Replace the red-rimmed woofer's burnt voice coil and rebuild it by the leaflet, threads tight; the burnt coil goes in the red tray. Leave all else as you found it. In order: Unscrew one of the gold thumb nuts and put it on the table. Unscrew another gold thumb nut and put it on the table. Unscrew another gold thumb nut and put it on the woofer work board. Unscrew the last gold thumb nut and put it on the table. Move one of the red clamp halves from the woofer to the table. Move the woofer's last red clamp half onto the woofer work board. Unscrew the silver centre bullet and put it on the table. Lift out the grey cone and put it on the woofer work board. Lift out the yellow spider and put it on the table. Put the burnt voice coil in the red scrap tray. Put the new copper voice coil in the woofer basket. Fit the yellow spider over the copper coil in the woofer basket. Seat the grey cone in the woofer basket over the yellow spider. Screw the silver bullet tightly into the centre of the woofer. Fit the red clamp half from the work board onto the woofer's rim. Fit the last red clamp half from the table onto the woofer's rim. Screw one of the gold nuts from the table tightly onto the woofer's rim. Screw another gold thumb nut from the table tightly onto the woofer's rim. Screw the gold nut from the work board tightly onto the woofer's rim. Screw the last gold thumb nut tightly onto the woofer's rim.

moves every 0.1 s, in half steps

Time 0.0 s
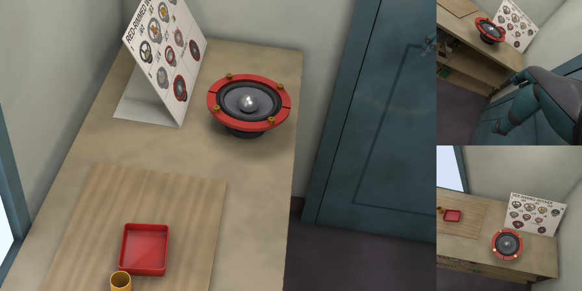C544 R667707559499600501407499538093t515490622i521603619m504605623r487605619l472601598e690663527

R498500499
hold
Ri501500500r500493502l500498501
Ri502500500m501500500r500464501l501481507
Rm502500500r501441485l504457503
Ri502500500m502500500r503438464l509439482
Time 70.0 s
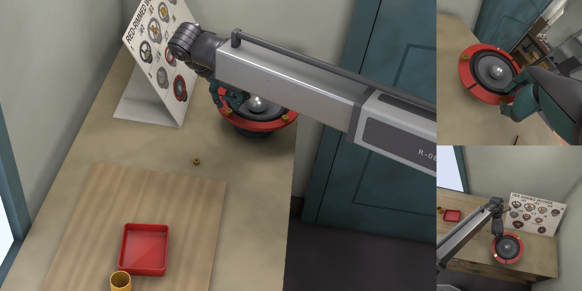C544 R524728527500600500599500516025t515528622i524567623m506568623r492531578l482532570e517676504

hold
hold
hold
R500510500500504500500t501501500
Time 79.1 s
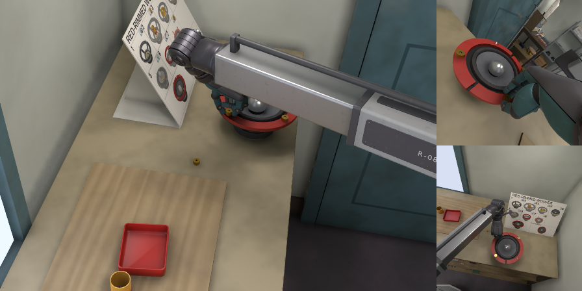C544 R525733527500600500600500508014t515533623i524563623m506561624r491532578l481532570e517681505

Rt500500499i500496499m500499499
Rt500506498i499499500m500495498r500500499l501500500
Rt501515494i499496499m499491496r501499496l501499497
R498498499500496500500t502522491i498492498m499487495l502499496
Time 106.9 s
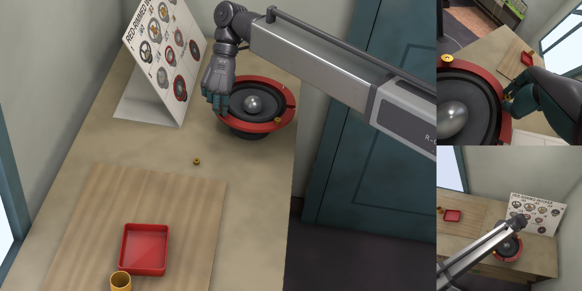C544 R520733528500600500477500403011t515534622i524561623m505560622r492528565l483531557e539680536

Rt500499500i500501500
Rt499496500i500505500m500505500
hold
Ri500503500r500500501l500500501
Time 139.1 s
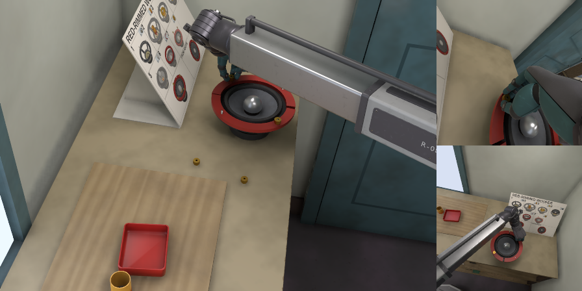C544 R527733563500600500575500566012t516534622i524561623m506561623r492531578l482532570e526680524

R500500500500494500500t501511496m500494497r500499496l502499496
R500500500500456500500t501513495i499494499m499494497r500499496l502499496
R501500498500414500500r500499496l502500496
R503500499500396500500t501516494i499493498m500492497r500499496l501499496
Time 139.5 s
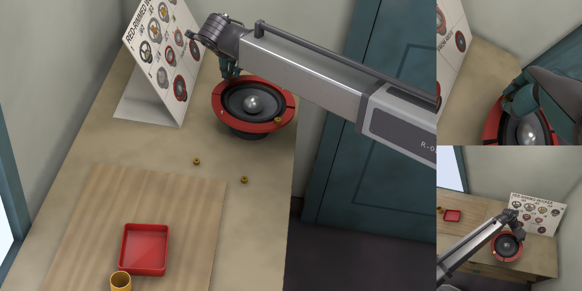C544 R527733563500600500550500587009t516535621i523559622m506560622r492530573l484531564e534680519

R503500499500394500500t500517493i499492498m500491497r500499496l501499496
R502498501499394502500t500519492i498490497r500499496
R502500501499392502500t500520491m500491496r500499496l500500498
R502500501499390502500t500519492m500491496r500499496
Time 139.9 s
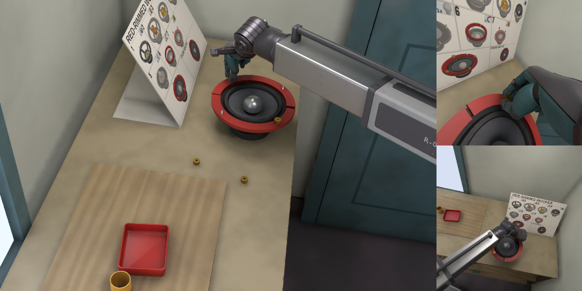C544 R527733563501600500473501596008t517536621i523559622m506559622r492528569l484530560e554680518

R502500501499390502500t500518492r500499496l500501499
R501500503498392504500
R501500503496394503500
R499500502497394501500t499517493r500500497l500501499
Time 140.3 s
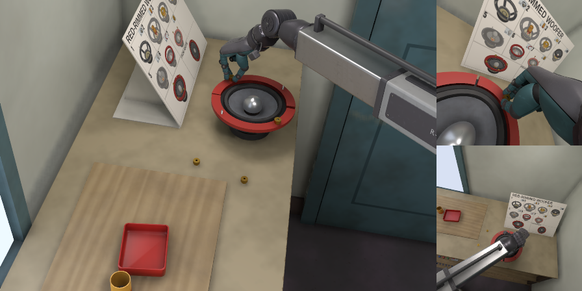C544 R527733563501600500416501555008t517536621i523559622m506559622r492528567l484530558e567680532

R499500502497394501500
R499500502496392503500
R499500502496400503500t499513495i499493498m500494497
R499498502497436501500t500505498i500498499m500498499r500500501
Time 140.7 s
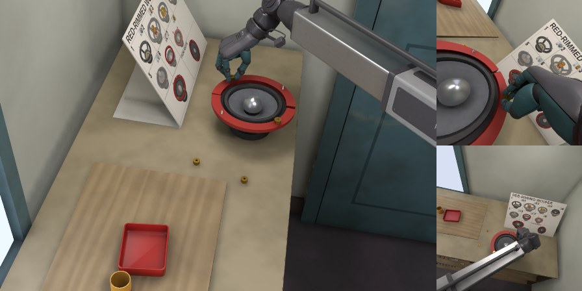C544 R527733563501600501402501479008t517536621i523559622m506559622r492528565l483531557e565680552

Rt500500499i500501500m500501500
Rt500499500
Ri499500500m500501500
Rt499499500i500501500m500501500
Rt499498500i500503501m500503500
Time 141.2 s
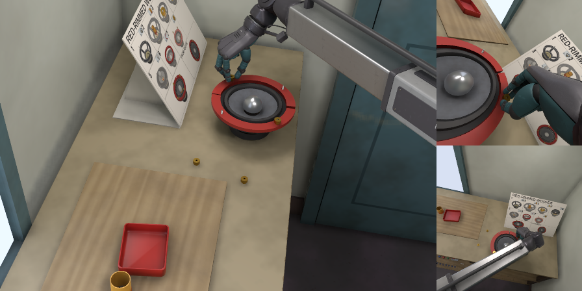C544 R527733563500600500408500461013t517533621i523561622m506561622r492528566l483531557e564680555

Rt499495500i500506501m500506500r500500503l500500502
Rt499496500m500507500r500500504l500499506
Rt499497500i500503500m500504500r499503507l500499508
R498500499500506500500r499501504l499501510
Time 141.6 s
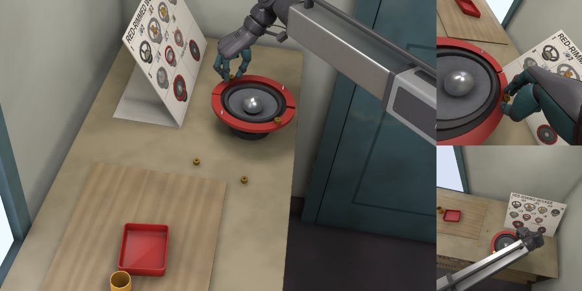C544 R527733563500600500408500461023t516529621i523567623m506567622r492529572l483530563e564680555

R498500499500544500500t499499501r499503506
R498500499500584500500r500501503
R501498498500604500500m500499501r500501503
R501498498502608501500r500501502l500501502
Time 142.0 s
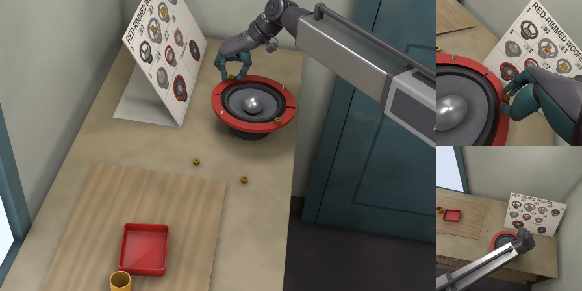C544 R527733563501600499401501512024t516528622i524567623m506567622r492531577l482532568e568680542

R499498497503608499500l500501502
R497498496503608499500
R496500498504608500500
R498500499505608498500
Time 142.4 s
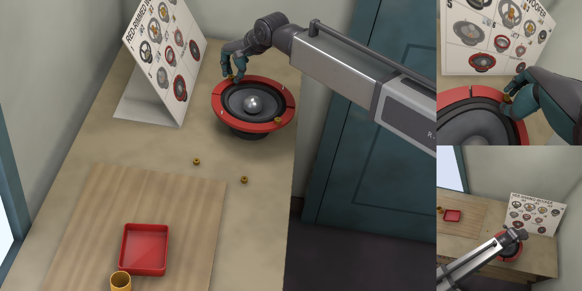C544 R527732563500600498448501586023t515528622i524567623m506566623r491532578l482532570e562679524

R497500501504608497500
R497500501504608497500
R497502501504608497500
R497502501504610497500
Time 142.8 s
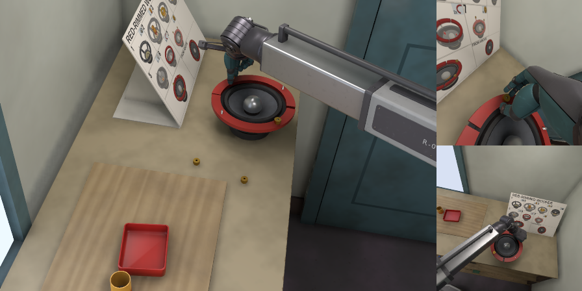C544 R527733563499600499526501597023t515528622i524567623m506566623r491532578l482532570e544680517

R497500501504610497500
R497500501502602496500
R499500502502562496500
R497500501499524497500
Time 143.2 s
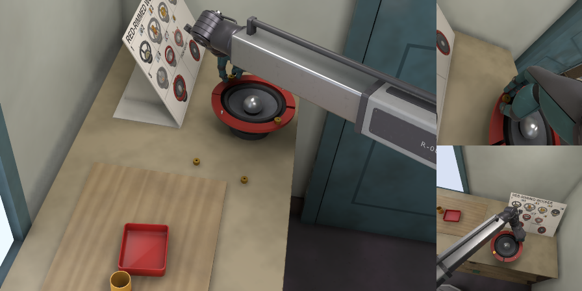C544 R527733563500600501574500567023t515528622i524567623m506566623r491532578l482532570e527681523

hold
hold
Rt500503500i500498500m500497500
Rt500506500i500495500m500494500
Ri500494500
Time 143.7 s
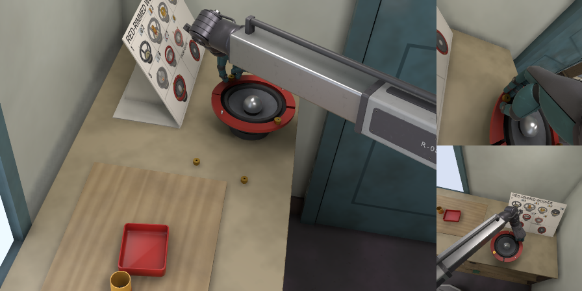C544 R527733563500600500575500566019t516531622i524565623m506564623r491532578l482532570e526681524

Rt499505499i500494499m500495499
Rt500503499i500499500m500498499r500500499
Rt501509496i499497499m500495497r500499497l501499498
Rt502515494i499495499m500493497r500499496l501499496
Rt501515494i499494498m500492496r500499496l502499496
R500498500500492500500i499493498m500491496r500499496l502500496
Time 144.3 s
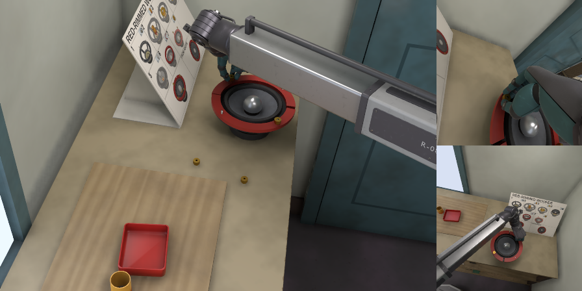C544 R527733563500600500575500566010t516536621i523560622m506561623r492531575l483531566e526681524

R502498501500456500500t501514494r500499496l502500496
R502498501500416500500r500499496l501499496
R503498499500398500500t501516494r500499496l500499496
R503498499499392502500t501518492i499493498m499490496r500499496l500499496
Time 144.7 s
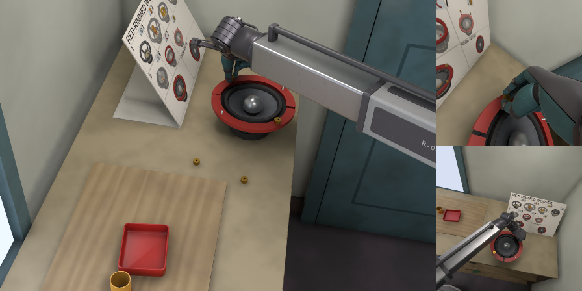C544 R527733563501600499532500595010t516535621i523560622m507560622r492530571l484531562e539680518

R502498501499392502500t501520492i499492498m499489496r500499496
R502498501499392502500i499491498r500499496l501500498
R502498501499392502500r500500496l500501498
R502498501499392502500
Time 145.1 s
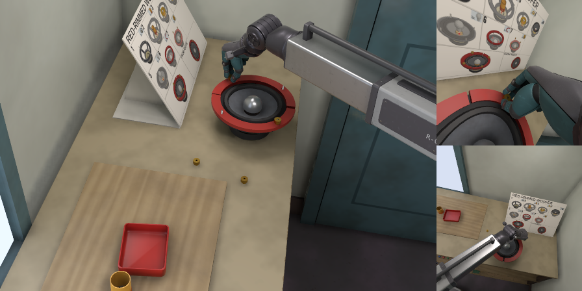C544 R527733563502600500444501583009t517536621i524559622m506560623r492529567l483531557e559680520

R502500501498394504500t500518492i498492498r500500496
R501500503498394504500t499515494i498494498m500491496
R501500503496392503500t499513495i499495499m500493497r500500497
R499500502496392503500t499512496i499496499
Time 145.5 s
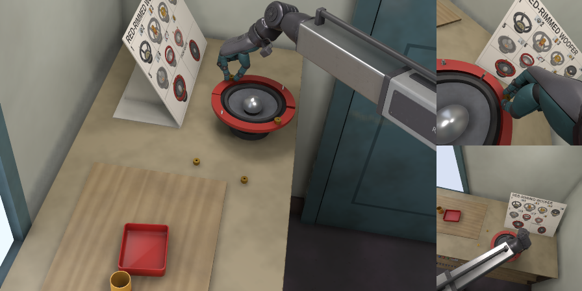C544 R527733563501600501402501518009t516535622i523560622m507560623r492529565l483531556e568680537

R499500502497390501500
R499498502497398501500t499509496i499497499m499494497
R499498502495436502500t500504499i500499500m500498500r500500499
R499500502t500500499i501500500m500501500r500500501
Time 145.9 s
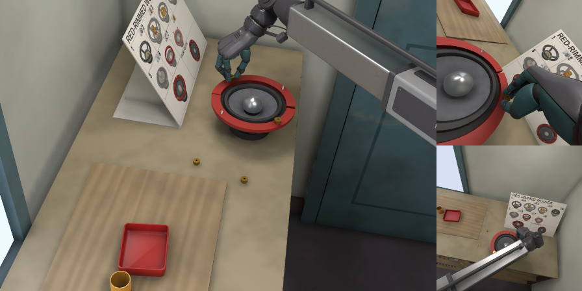C544 R527733563500600500408500461011t516534622i523560622m506560623r492529564l483531556e564680555

R499500502498496499500i500501500r500500501
Rt500500499i500501500m500501500r499500500
Rt500499500i499501500m500501500r500500499
Rt500497500i500503500m500503500r500500499
Rt499494500i500506500m500506499r500500503l500500503
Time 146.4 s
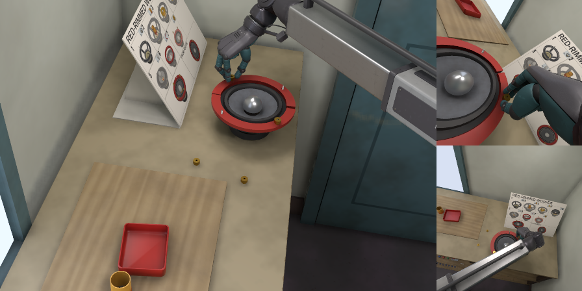C544 R527733563500600500408500460015t516533621i523562623m506563623r492529565l483531557e564680556

Rt499495500m500504499l500500504
Rt499497500i500503500m500502500r499502509l500500509
R498498499500508500500l499501510
R499498497500544500500r500502506
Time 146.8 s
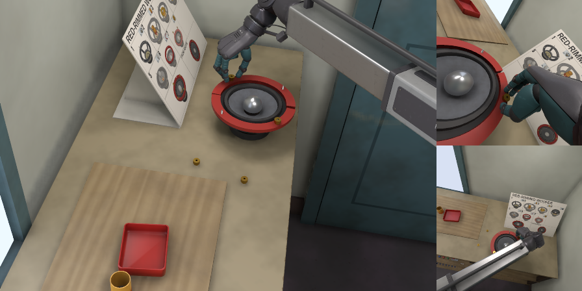C544 R527733563500600500407500463024t515528621i523567623m506567623r491530573l483531564e564680555

R499500497500584500500r500501503
R499498497502604501500r500501503l500501502
R499498497503610499500l500501502
R501498498503608499500
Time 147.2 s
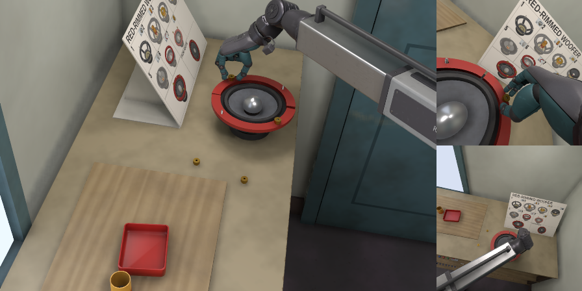C544 R527732563501600499405501533024t515528621i523567623m506567623r491531577l482532569e568680537

R499498497503606499500l501500502
R496500498504606500500
R496500498504608500500
R498500499504608497500
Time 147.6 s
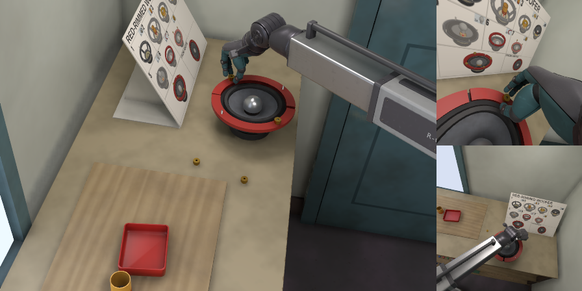C544 R527732563499600498457501590024t515528621i523567623m506567623r491532578l482532570e559679520

R497502501504608497500
R496502503504608497500
R497500501504608497500
R497500501504608497500
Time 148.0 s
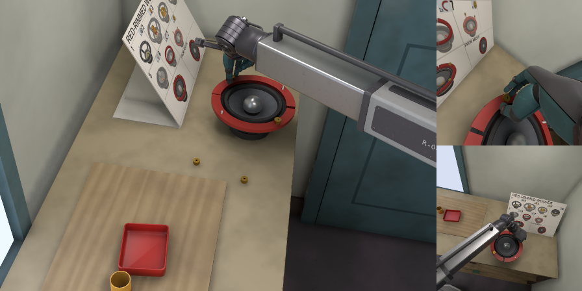C544 R527733563499600499536501593024t515528621i523567623m506567623r491532579l482532570e539680518

R497502501502600496500
R499500502500564496500
R497500501499522497500
hold
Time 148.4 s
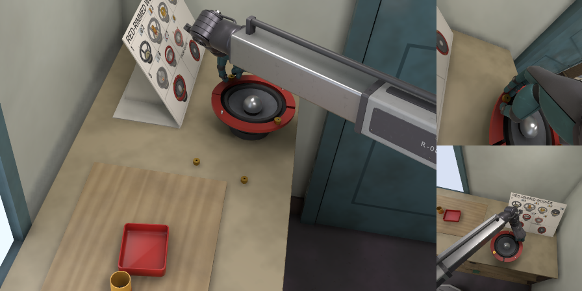C544 R527733563500600500575500566024t515528621i523567623m506567623r491532579l482532570e527680524

R500500500
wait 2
Rt500502500i500498500m500496500
Rt500504500i500497500m500495500
Ri500496500m500495500
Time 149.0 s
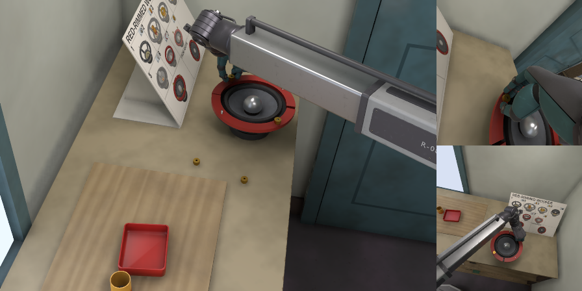C544 R527733563500600500575500566020t515529621i523565623m506564623r491532579l482532570e527681524

Rt500503501i500496500m500496500
Rt500503501i500496500m500497500
Rt500504501i500496500
Rt500502499i501500500m500498499
Rt500508497i499498500m500495498r500499497l500500498
